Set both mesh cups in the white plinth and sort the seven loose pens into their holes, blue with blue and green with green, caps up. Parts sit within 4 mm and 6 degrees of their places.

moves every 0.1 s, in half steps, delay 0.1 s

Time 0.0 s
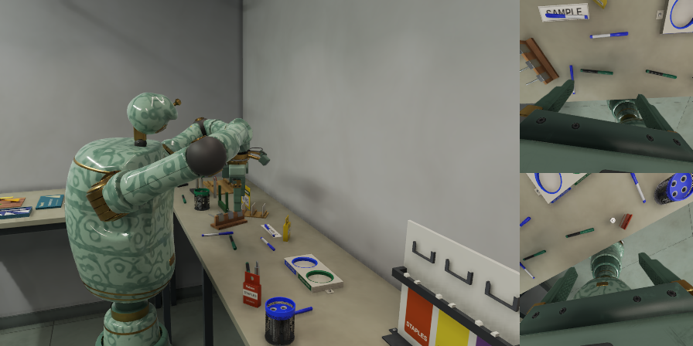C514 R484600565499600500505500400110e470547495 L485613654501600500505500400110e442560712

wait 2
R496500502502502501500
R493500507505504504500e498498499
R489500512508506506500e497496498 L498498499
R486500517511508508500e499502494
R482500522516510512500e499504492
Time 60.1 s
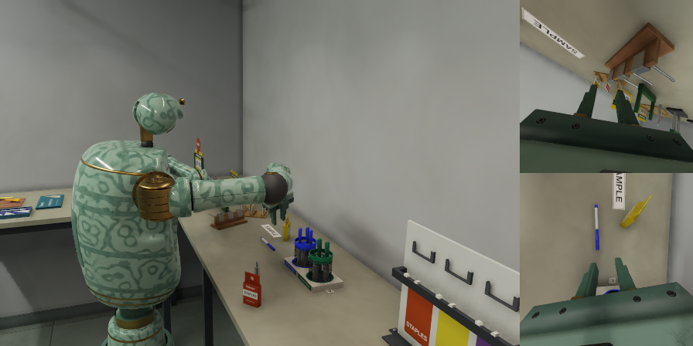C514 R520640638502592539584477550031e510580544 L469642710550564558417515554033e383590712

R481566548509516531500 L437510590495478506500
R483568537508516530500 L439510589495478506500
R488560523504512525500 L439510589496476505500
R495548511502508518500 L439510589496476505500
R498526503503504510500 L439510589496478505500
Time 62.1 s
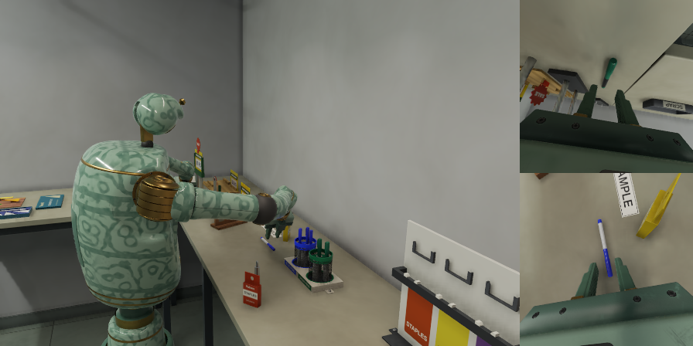C514 R515659649481587546593501536031e503599556 L405657803483571568403501475033e377588711

hold
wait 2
L501500498
R500498500 L501500498
L501500498
R500498500 L501500498
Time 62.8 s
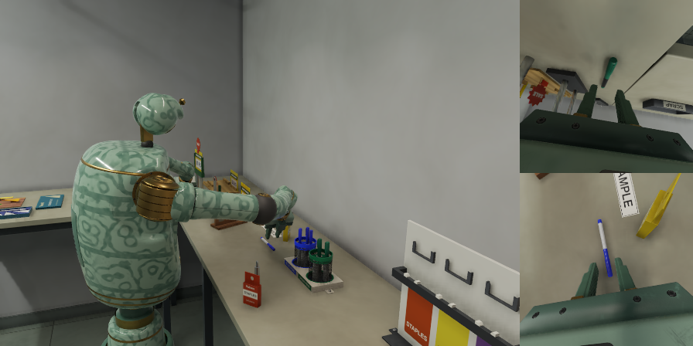C514 R515659649481587546593501536031e503599556 L405658804483571568403501475033e378589711

hold
hold
R498520499 L500522497
R498544499 L501544496
R498550499 L502550497
R500542500 L500542497
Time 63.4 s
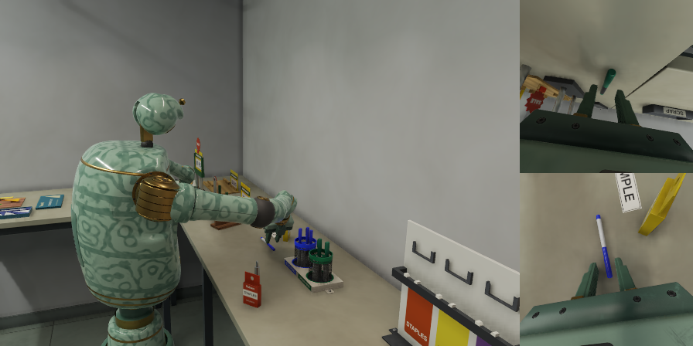C514 R515665649481587546593501536031e502602557 L406664803483571568403501475033e380591711

R498526499 L500522497
R498510499 L500508497
hold
hold
R500498500500500500477 L500498500500500500476
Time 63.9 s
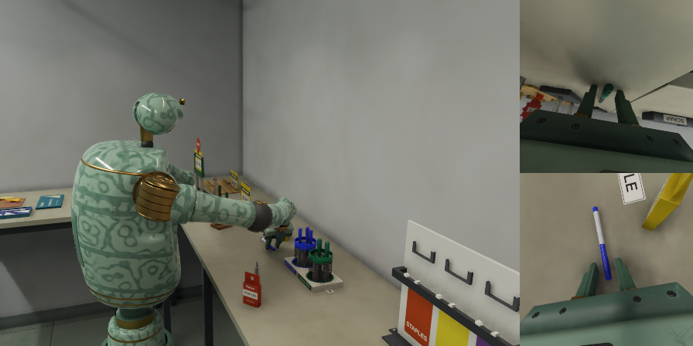C514 R515670649481587546593501536031e500606558 L406669803483571568403501475033e383594711

hold
hold
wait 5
L497498500
hold
hold
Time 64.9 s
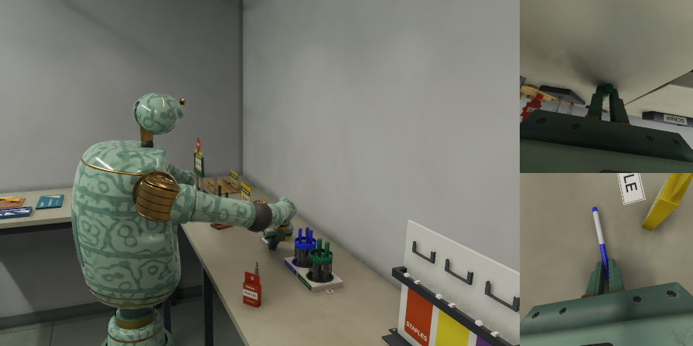C514 R515670649481587546593501536010e500606558 L406669803483571568403501475013e383594711

hold
R500476497500500497500e511480495 L502474494
R501454496500498493500e519466487 L508450481498500496500
R503446490500490483500e524458478 L523442455495498489500
R503450485501484474500 L540446428493496483500
R504452481501484468500 L548450413492494480500
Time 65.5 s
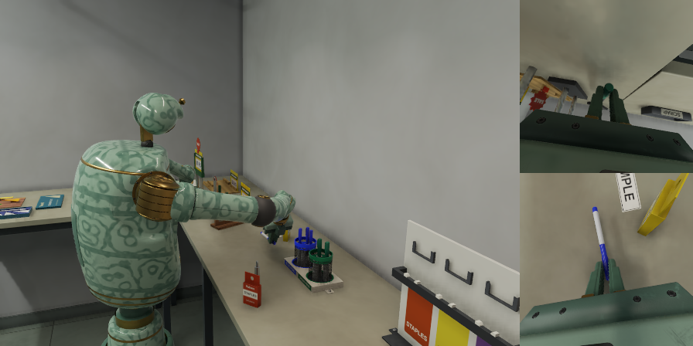C514 R515662648486588546592495539010e503600555 L408660798485573567404504474013e376588711

R502452477501484468500 L548456409490494480500
R500454473498482469500 L549464407490496480500
R498454472496482468500 L552466404490496480500e470484491
R497456470496482468500 L552468404488494482500
R498458469495484469500 L552470404488494482500
